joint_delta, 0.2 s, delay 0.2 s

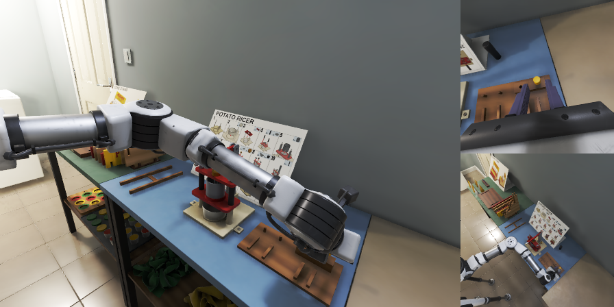R joints 14 89 101 89 -43 -80 -100, 679 -522 100, 67 -21 -71, -25 -97 6, 32. Torso joints 642. Base. Camera 248 -458 456, 85 37 -38, 42 -91 6

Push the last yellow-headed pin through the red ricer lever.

R526494511460498490519500 B500500500
